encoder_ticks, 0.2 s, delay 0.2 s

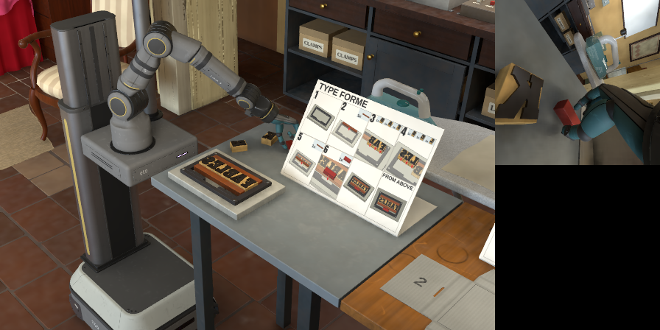R joints -19 24 20 108 24 1 -63, 472 331 24, 38 -3 -93, 37 92 13, 22, tips 13 16 104, 13 63 105, 5 36 62. Torso joints 481. Base. Camera 1641 -960 1044, -62 58 -53, 68 73 0
1827,2324,2273,3279,2318,2059,1327,22,13,16,104,13,63,105,5,36,62,481,0,0,2048

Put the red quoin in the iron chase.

1837,2331,2283,3280,2316,2053,1325,17,13,21,104,12,58,105,5,36,62,481,0,0,2048
